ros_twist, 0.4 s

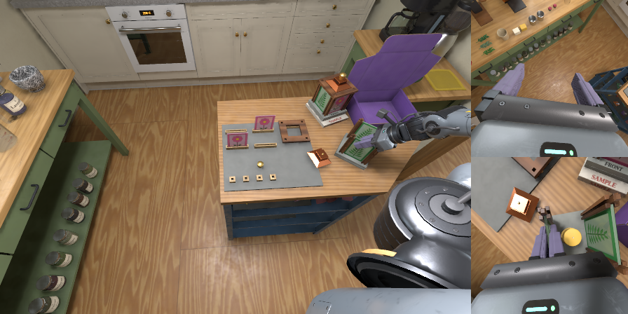R 89 -727 112, 52 1 -86, 3 -100 0, 7. L 429 399 488, 64 -4 -77, -8 -100 -2, 94. Base. Head -54 59. Camera 200 -55 804, 30 -42 -86, -81 -59 0

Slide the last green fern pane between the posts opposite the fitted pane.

right_twist: {linear: {x: 0.001, y: 0.000, z: 0.001}, angular: {x: 0.00, y: 0.00, z: 0.00}}
right_gripper: {position: 0.026}
left_twist: {linear: {x: 0.000, y: 0.000, z: 0.000}, angular: {x: 0.00, y: 0.00, z: 0.00}}
left_gripper: {position: 0.094}
cmd_vel: {linear: {x: 0.000, y: 0.000}, angular: {z: 0.000}}
head: {pan: 0.00, tilt: 0.00}
